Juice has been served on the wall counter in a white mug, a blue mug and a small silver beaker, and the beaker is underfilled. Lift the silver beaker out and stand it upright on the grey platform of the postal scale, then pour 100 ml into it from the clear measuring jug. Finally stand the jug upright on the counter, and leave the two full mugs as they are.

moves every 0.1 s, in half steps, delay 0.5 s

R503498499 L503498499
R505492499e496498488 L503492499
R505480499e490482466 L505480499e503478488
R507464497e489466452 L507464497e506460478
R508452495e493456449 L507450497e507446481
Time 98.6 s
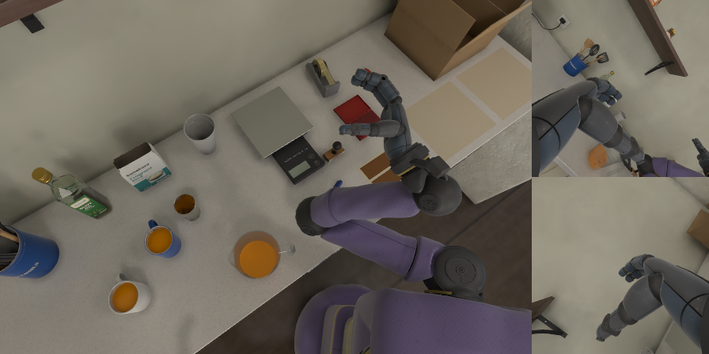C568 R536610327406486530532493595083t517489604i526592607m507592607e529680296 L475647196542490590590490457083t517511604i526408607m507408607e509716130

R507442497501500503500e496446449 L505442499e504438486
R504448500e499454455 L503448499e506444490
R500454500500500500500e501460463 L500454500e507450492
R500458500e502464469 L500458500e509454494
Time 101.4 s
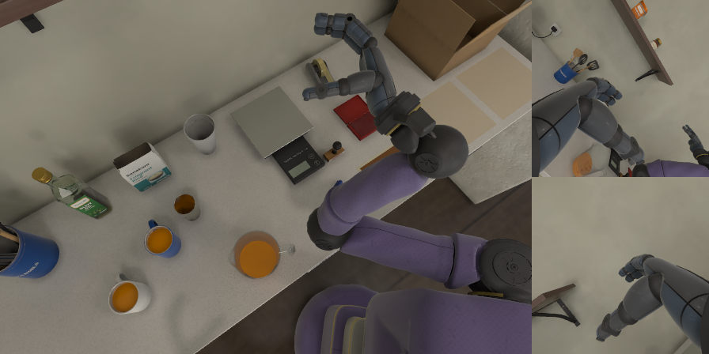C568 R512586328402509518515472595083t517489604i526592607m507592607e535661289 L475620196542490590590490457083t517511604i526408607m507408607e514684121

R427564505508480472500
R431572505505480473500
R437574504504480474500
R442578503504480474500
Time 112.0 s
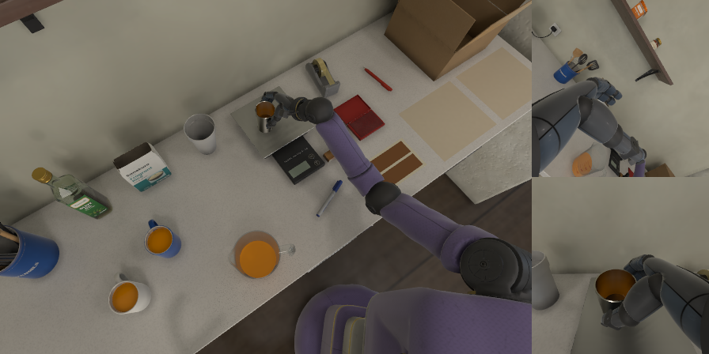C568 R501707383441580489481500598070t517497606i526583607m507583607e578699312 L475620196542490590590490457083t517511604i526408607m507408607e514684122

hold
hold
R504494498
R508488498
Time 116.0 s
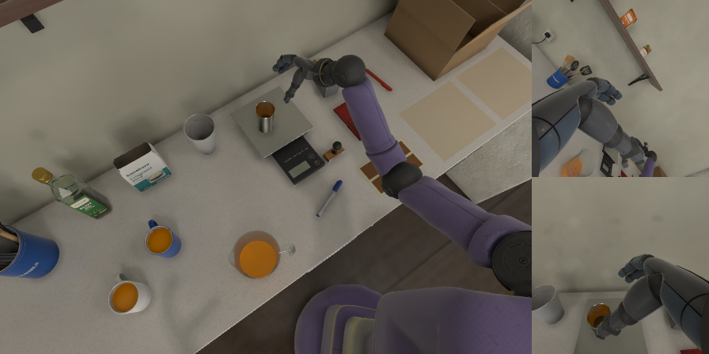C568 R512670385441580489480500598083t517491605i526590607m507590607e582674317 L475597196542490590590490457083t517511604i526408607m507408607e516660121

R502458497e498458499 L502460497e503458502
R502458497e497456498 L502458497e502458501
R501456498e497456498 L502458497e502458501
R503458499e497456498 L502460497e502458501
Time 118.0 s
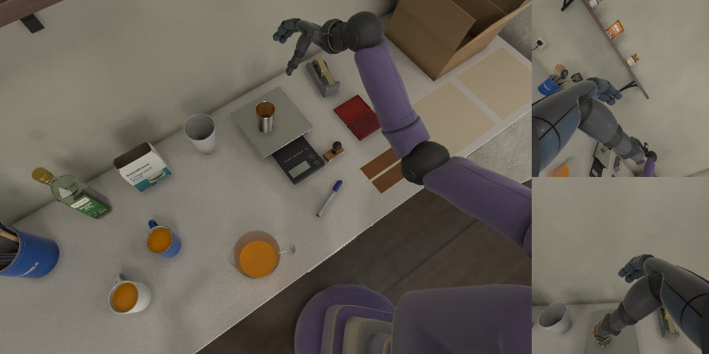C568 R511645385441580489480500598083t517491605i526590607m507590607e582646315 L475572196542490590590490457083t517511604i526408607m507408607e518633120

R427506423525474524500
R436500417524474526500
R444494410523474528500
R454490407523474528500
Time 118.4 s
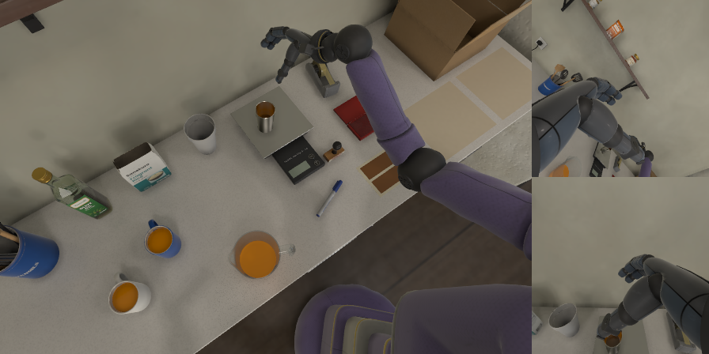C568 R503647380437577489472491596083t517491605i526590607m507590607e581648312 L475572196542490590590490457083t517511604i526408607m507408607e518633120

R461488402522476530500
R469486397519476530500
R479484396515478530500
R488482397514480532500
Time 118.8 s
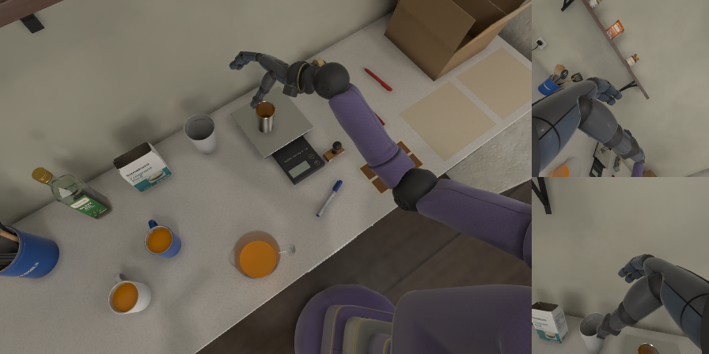C568 R487648364427567489459469586083t517491605i526590607m507590607e579655304 L475572196542490590590490457083t517511604i526408607m507408607e518633120

R496480395511480532500
R503480394509482531500
R512480395506484532500
R520478397501486533500
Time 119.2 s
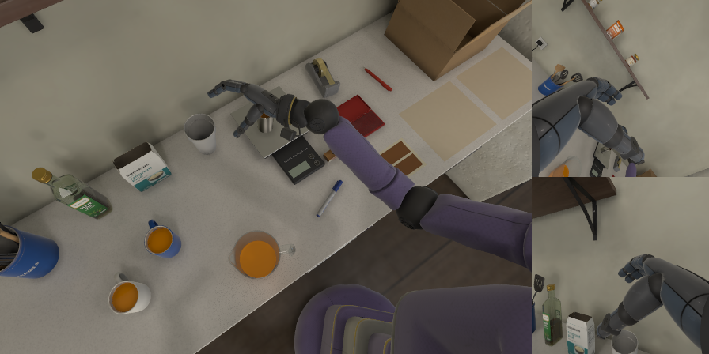C568 R478645340415550483454445570083t517491605i526590607m507590607e583663294 L475572196542490590590490457083t517511604i526408607m507408607e518633120

R529478398498488534500
R537482403494490534500
R548484405487492534500
R559488410478498533500
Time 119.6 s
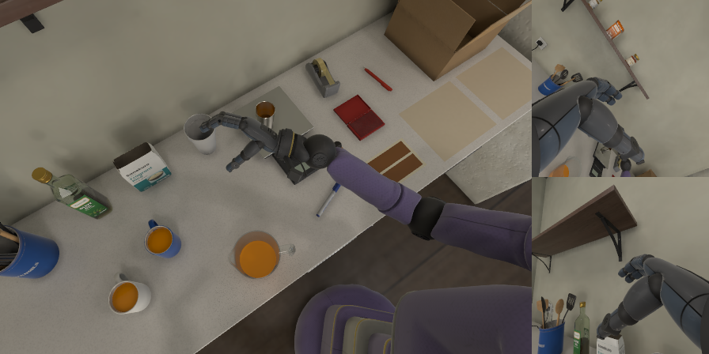C568 R477641317408531475460430560083t517491605i526590607m507590607e592668291 L475572196542490590590490457083t517511604i526408607m507408607e518633120

R568492415470502534500
R570506430464508529500
R569524448456514523500
R562544467453518512500
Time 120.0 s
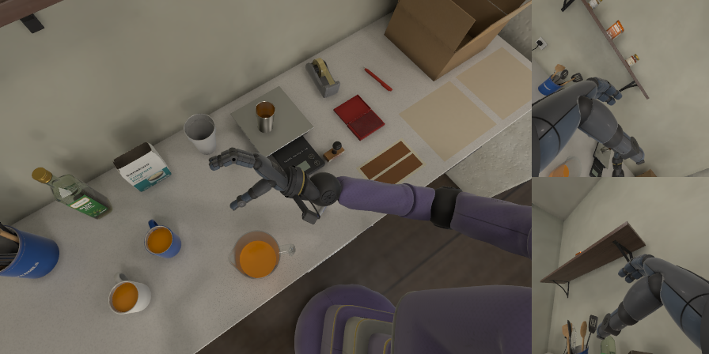C568 R484637296406506468474425561083t517491605i526590607m507590607e603666298 L475572196542490590590490457083t517511604i526408607m507408607e518633120

R555562479451522503500e538518425
R544578489455522496500e526508457
R535592493459522491500e514502480
R531600495464522490500e503500495
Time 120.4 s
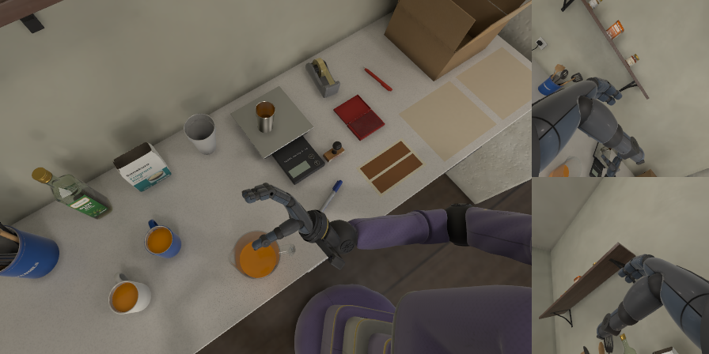C568 R499638281405479476494440580083t517491605i526590607m507590607e612673284 L475572196542490590590490457083t517511604i526408607m507408607e518633120

R527602493468522488500e493500503
R526600492472520488500e489502498
R524598491477518488500e484502495
R524600491479516488500e478502498
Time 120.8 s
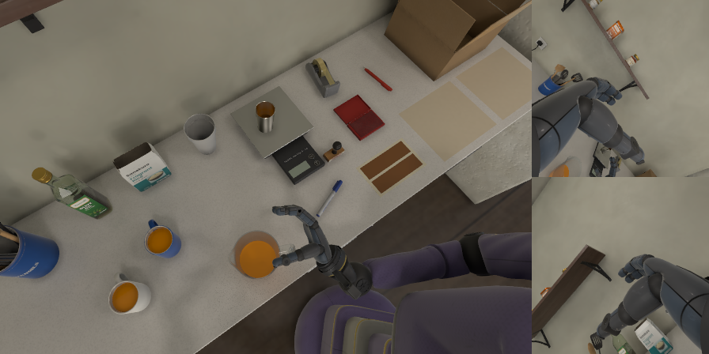C568 R508654278403476500508470595083t517491605i526590607m507590607e618676273 L475572195542490590590490457083t517511604i526408607m507408607e518633120

R524602491484516488500e477504484
R521598492486516489500e481504465
R522596490486514492500
R520584491490510494500
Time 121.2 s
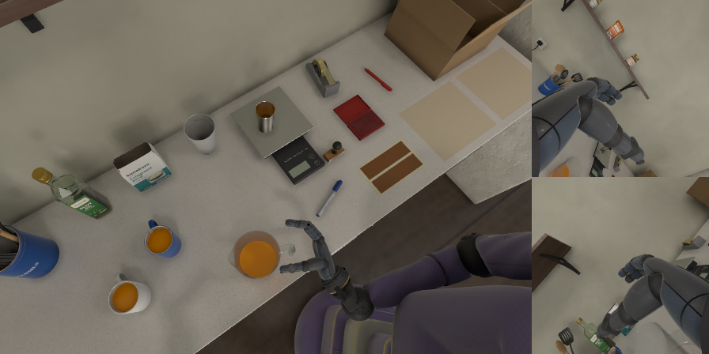C568 R514677277403486519521489597083t517491605i526590607m507590607e617676272 L475572196542490590590490457083t517511604i526408607m507408607e518633120

R515568495494506494500
R510544499496504495500
R506520501
R503506499
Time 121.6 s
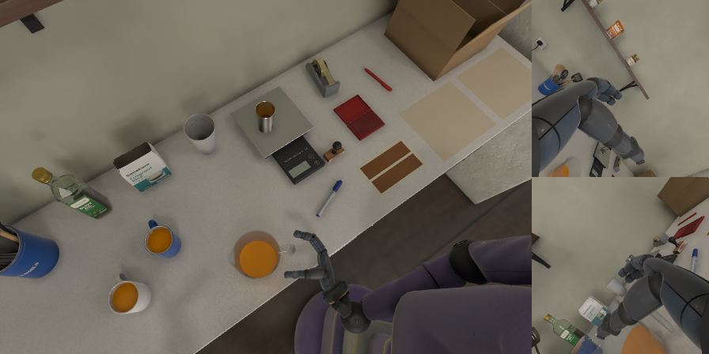C568 R519699275405496531531498595083t517491605i526590607m507590607e613676267 L475572196542490590590490457083t517511604i526408607m507408607e518633120

hold
hold
R502496501
hold
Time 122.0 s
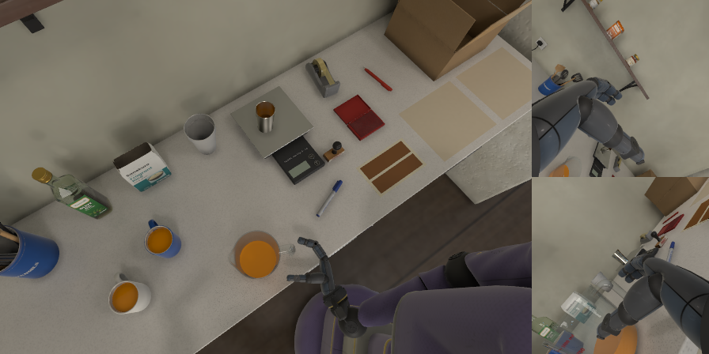C568 R521710274406500534534500594083t517491605i526590607m507590607e610677262 L475572195542490590590490457083t517511604i526408607m507408607e518633120

Rt507505502i500502499m500502499
Rt533525500i500511497m500511497
Rt550551487i500525490m500525490
Rt542571470i500533483m500533483
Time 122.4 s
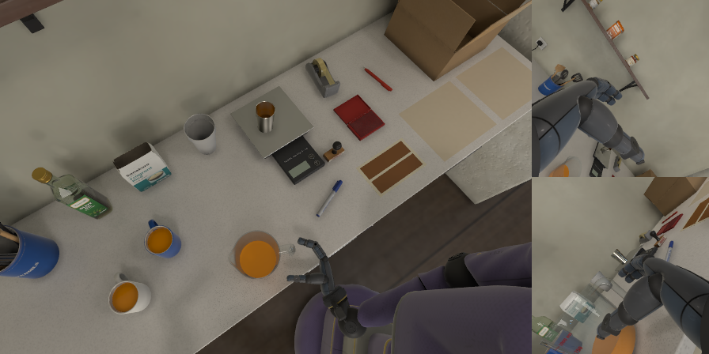C568 R521710274406500534534500594083t517491605i526590607m507590607e610677262 L475572195542490590590490457083t517511604i526408607m507408607e518633120

Rt508576459i500528482m500528482
Rt488554468i500514489m500514489
Ri500507492m500507492
Rt490508497i500501499m500501499
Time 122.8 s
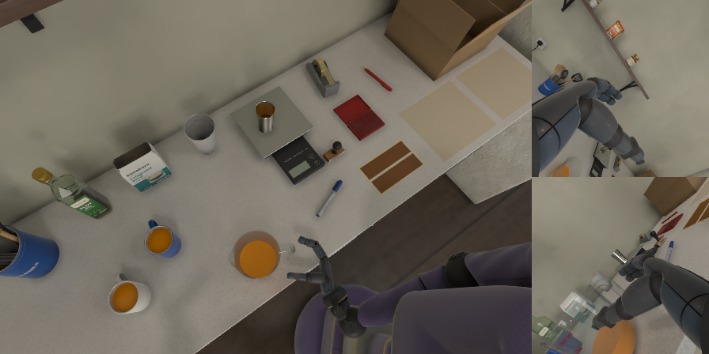C568 R521710274406500534534500594075t547510605i526601604m507601604e610677262 L475572195542490590590490457083t517511604i526408607m507408607e518633120

Ri500489509m500489509
Rt501498502i500469517m500469517
Rt503496503i500458514m500458514
Ri500463506m500463506
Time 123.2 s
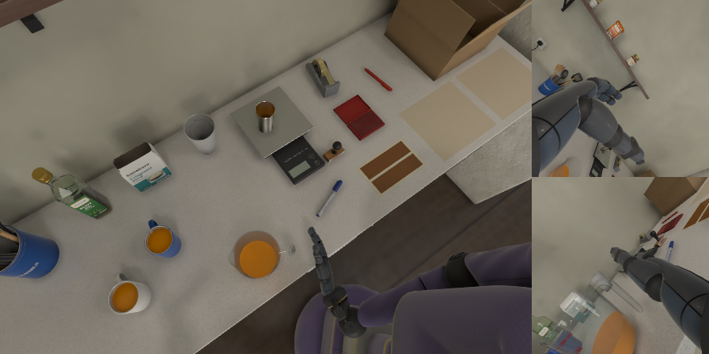C568 R521710274406500534534500594027t558584565i526627587m507627587e610677262 L475572195542490590590490457083t517511604i526408607m507408607e518633120

hold
Ri500490499m500490499
Rt501499500
Ri500498500m500498500
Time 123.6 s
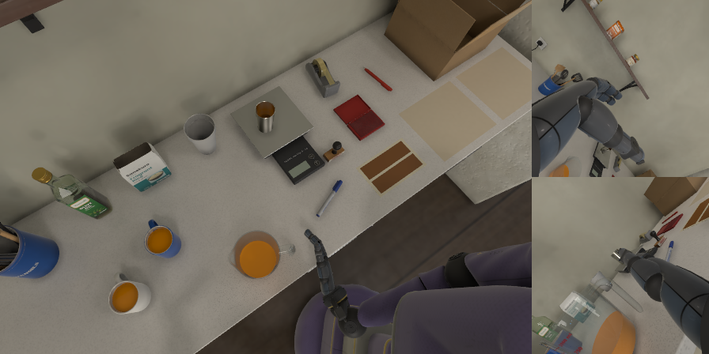C568 R521710274406500534534500594009t556585566i526609600m507609600e610677262 L475572195542490590590490457083t517511604i526408607m507408607e518633120

R502498501
R501498503
R498496508
R492494516
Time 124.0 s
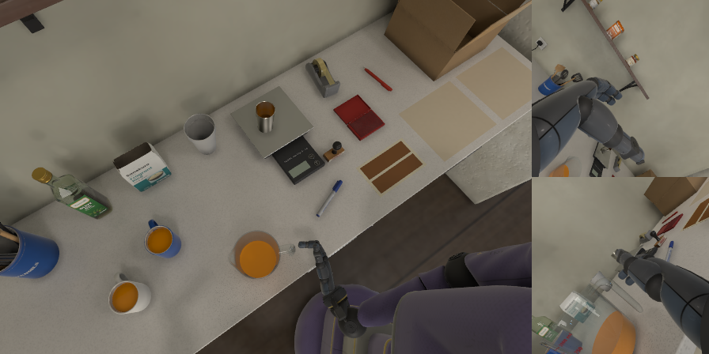C568 R521710274406500534534500594000t558582568i526580602m507580602e610677262 L475572195542490590590490457083t517511604i526408607m507408607e518633120

R482494522
R475496522
R471496520
R467496515
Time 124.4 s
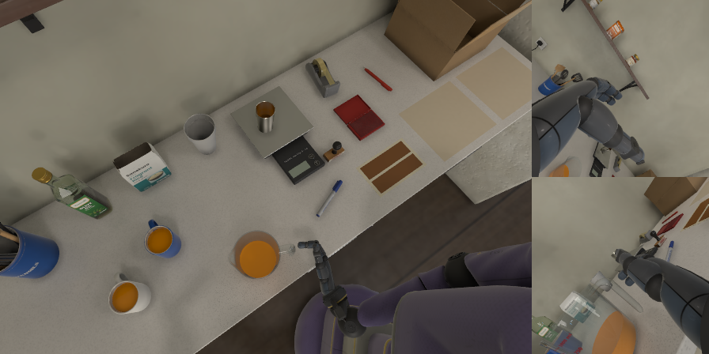C568 R520710275406500534534500594000t559581568i526579602m507579602e610677263 L475572195542490590590490457083t517511604i526408607m507408607e518633120

R470498510
R476496509
R483496509
R492498505
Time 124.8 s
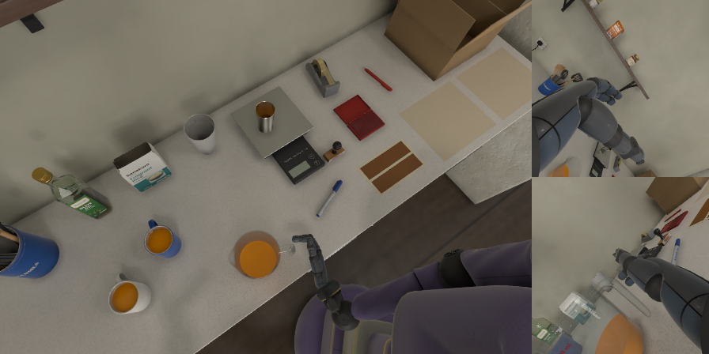C568 R515710280406500534534500594000t559581568i526579602m507579602e606676264 L475572196542490590590490457083t517511604i526408607m507408607e518633120

hold
hold
hold
hold
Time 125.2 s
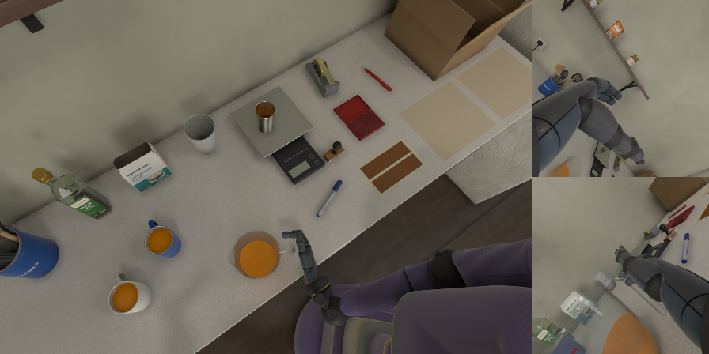C568 R509709282406500534534500594000t559581568i526579602m507579602e601676264 L475572196542490590590490457083t517511604i526408607m507408607e518633120

R502498501
hold
hold
R502498501
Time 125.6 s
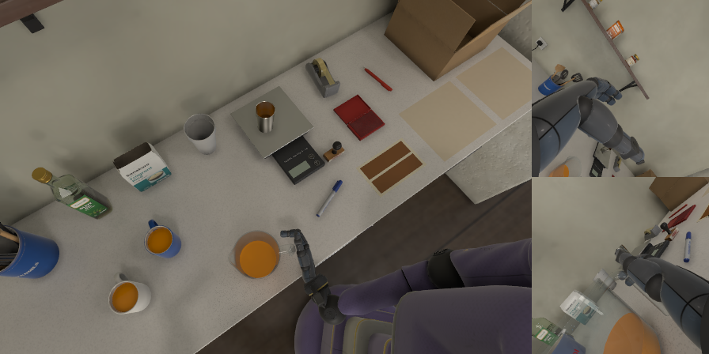C568 R509710282406500534534500594000t559581568i526579602m507579602e600676264 L475572196542490590590490457083t517511604i526408607m507408607e518633120

hold
hold
Ri500485497m500485497
hold
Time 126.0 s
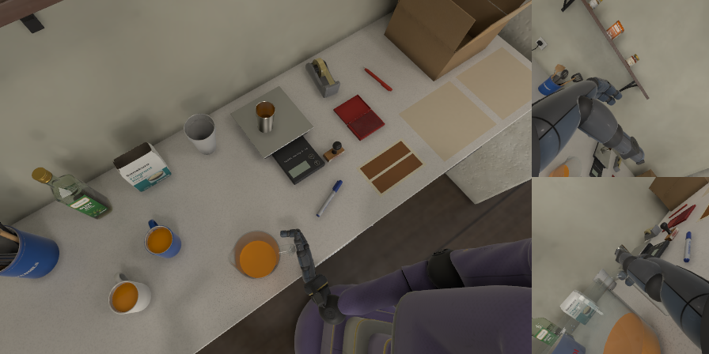C568 R509710282406500534534500594000t559581568i526579602m507579602e600676264 L475572195542490590590490457083t517511604i526408607m507408607e518633120

Ri500485497m500485497
Ri500486495m500486495
Ri500487494m500487494
Ri500487493m500487493
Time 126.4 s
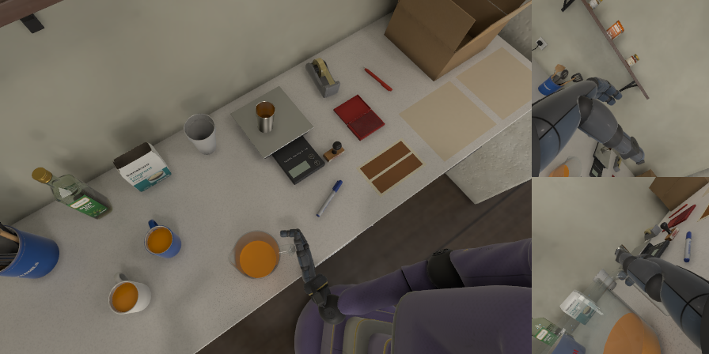C568 R509710282406500534534500594000t559581568i526576602m507576602e600676264 L475572196542490590590490457083t517511604i526408607m507408607e518633120

Ri500488492m500488492
Ri500489491m500489491
Ri500488490m500488490
Ri500488489m500488489
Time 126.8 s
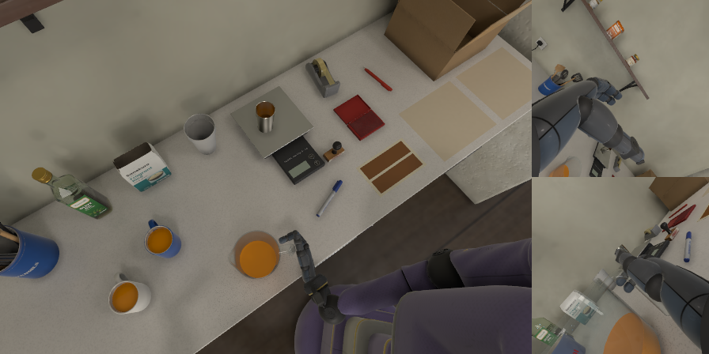C568 R509710282406500534534500594000t559581568i526556596m507556596e600676264 L475572196542490590590490457083t517511604i526408607m507408607e518633120

Ri500488488m500488488
Ri500495494m500495494
Rt499500500i500500499m500500499
Rt498501500i500499497m500499497
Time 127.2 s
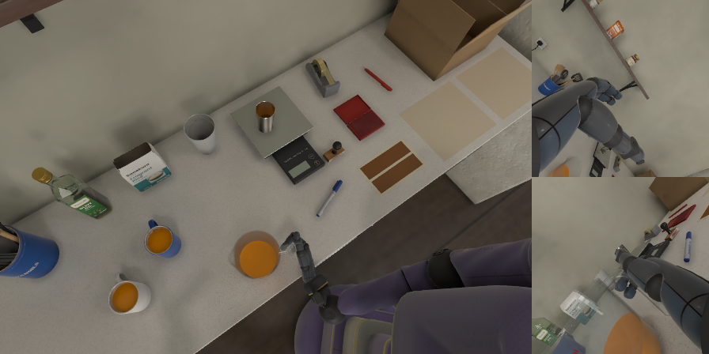C568 R509710282406500534534500594000t559581568i526542586m507542586e600676264 L475572196542490590590490457083t517511604i526408607m507408607e518633120

Rt497502500i500498495m500498495
Rt496502499i500498494m500498494
Rt496502499i500498493m500498493
Ri500498493m500498493
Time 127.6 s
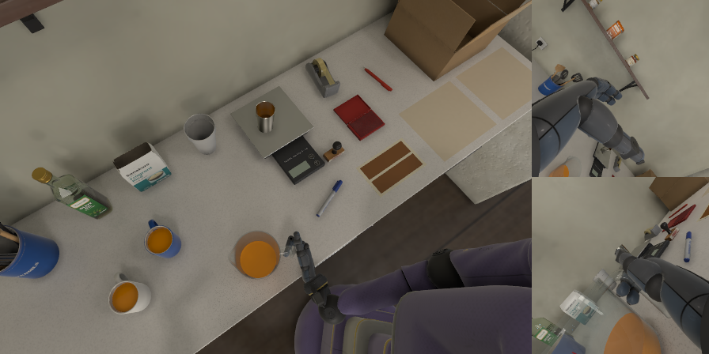C568 R509710282406500534534500594000t559581568i526533577m507533577e600676264 L475572196542490590590490457083t517511604i526408607m507408607e518633120

Rt497501499i500498492m500498492
Ri500499492m500499492
Rt498501500i500499492m500499492
Ri500499492m500499492
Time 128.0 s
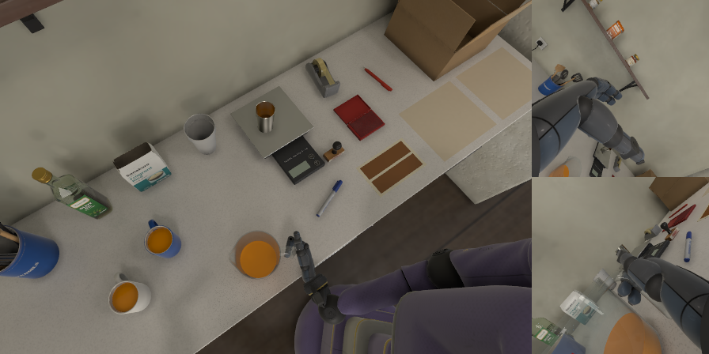C568 R509710282406500534534500594000t554583567i526531571m507531571e600676264 L475572196542490590590490457083t517511604i526408607m507408607e518633120

R503498502499500502500t499500500i500499492m500499492
R502496504500500504500i500500492m500500492
R502496504501500505500t501500500i500500492m500500492
R501496503501500505500t502499501i500500492m500500492
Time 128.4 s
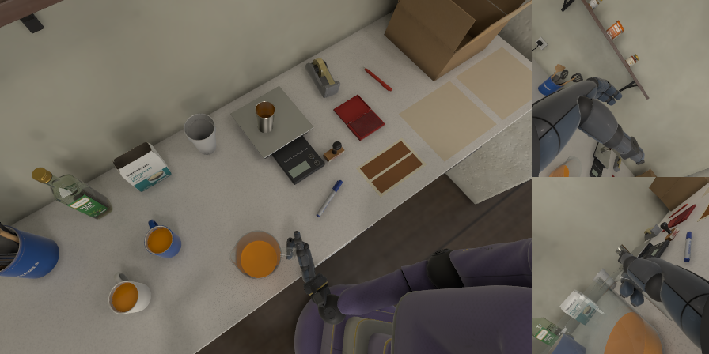C568 R509710282406500534534500594000t552584566i526528566m507528566e600676264 L475572196542490590590490457083t517511604i526408607m507408607e518633120

R500496504499498506500t503499501i500500492m500500492
R500496504499498506500t503499501i500501492m500501492
R501496503500500507500t504498501i500501492m500501492
R501496503501500505500t504498500i500501492m500501492
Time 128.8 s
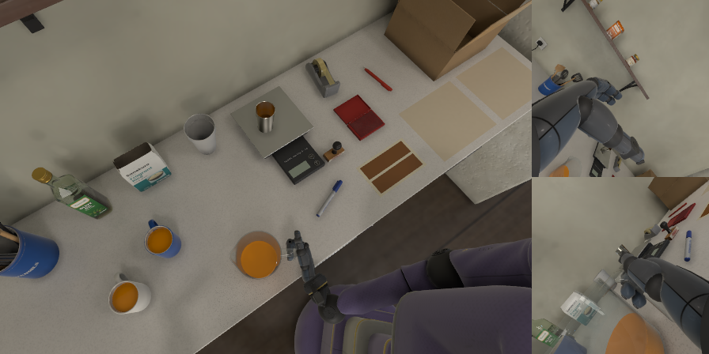C568 R509709282406498534534500594000t551585566i526525562m507525562e600676264 L475572195542490590590490457083t517511604i526408607m507408607e518633120

R500496504501498505500t504498500m500501492
R500496504500498507500m500501492
R501496503500500507500m500502492
R501496503501500505500m500502492
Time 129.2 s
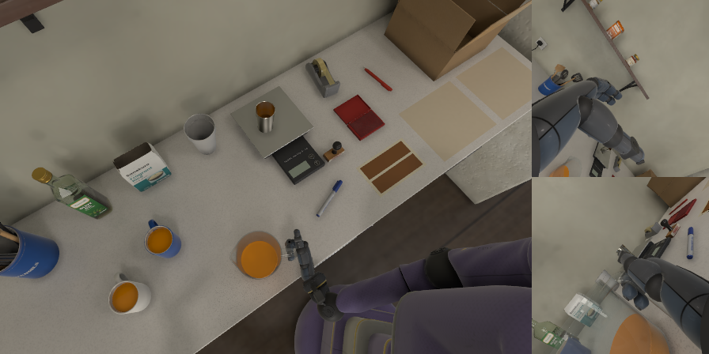C568 R508709283406494534534502594000t554583567i526522558m507522558e599675265 L475572196542490590590490457083t517511604i526408607m507408607e518633120

R501496503501500505500m500502492
R500496504500498507500m500502492
R500496504499498506500
R501496505500500504500
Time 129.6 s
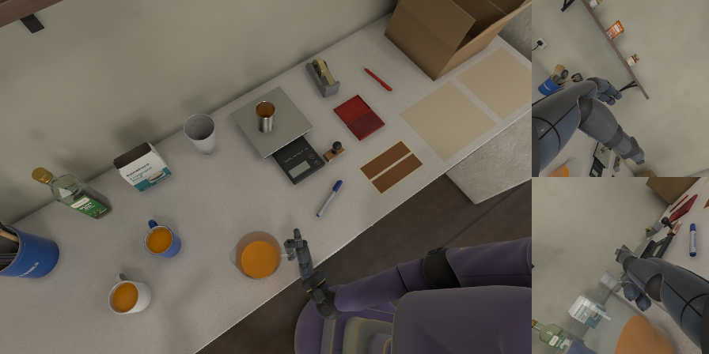C568 R508708284406489533533503594000t559581567i526521554m507521554e597675265 L475572195542490590590490457083t517511604i526408607m507408607e518633120

R502496504501500505500
hold
R503498499
hold
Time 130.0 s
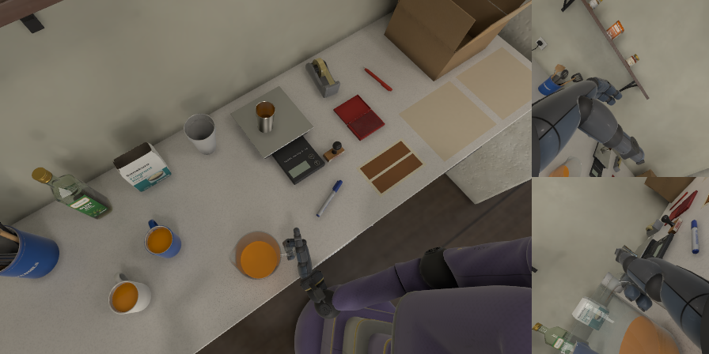C568 R507708284407485532532504595000t559581567i526520553m507520553e596675265 L475572195542490590590490457083t517511604i526408607m507408607e518633120

hold
hold
hold
R504494500501500503500
